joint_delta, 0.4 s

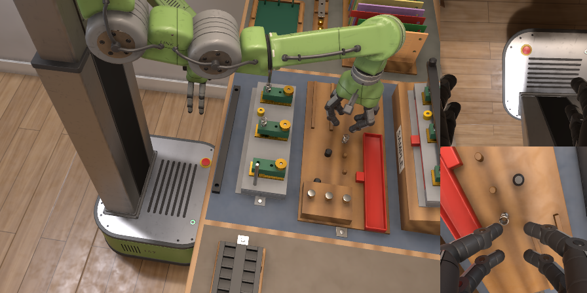R joints -13 1 57 38 141 119 -9, 541 -88 887, -1 2 -100, -95 33 1, 23, tips 18 -19 146, 18 20 147, -18 20 146, -18 -19 147. L joints -22 -31 -10 93 164 61 -85, 127 180 602, 0 0 -100, 0 -100 0, 126, tips 18 74 147, 18 -74 147, -18 -74 147, -18 74 147. Torso joints 778. Base. Camera 357 -750 1692, -10 55 -83, 99 17 -1

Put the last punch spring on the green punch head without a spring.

R501535463474515457434500t500500500i500501500m500500500r500500500 B500500500
